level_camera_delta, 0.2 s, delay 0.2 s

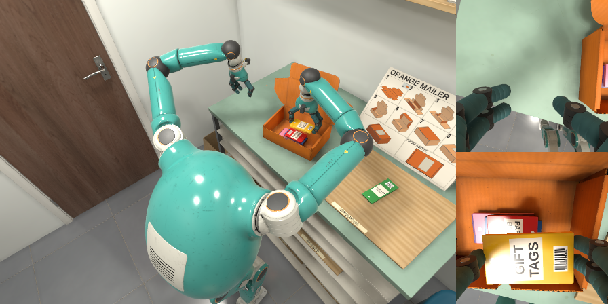R 216 864 862, -1 100 0, 81 1 -58, 91, tips 0 -58 146, 12 50 146, -12 49 147. L -25 792 1032, 14 98 16, 75 0 -67, 45, tips 0 31 146, 12 -31 146, -12 -31 147. Base. Camera 979, -9 75 65, 99 12 0

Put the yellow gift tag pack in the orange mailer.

R477552522500510500485t500507501i500495500m500494500 L500500500500500500501t500500499i500500500m500500500 B500500500
